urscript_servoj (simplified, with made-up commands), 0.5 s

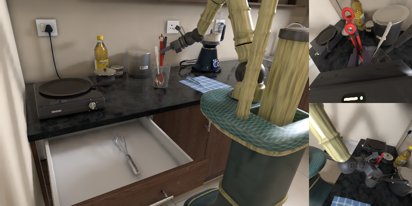R joints 4 25 -1 123 106 45 42, 590 110 352, 60 63 -48, 69 -72 -9, 13. Torso joints 674. Camera -504 775 620, 78 -45 -43, -48 -88 4
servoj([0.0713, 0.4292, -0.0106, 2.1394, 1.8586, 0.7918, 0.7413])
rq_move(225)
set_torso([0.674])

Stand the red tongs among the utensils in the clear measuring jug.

servoj([0.0723, 0.4374, -0.0103, 2.1455, 1.8671, 0.7979, 0.7304])
rq_move(240)
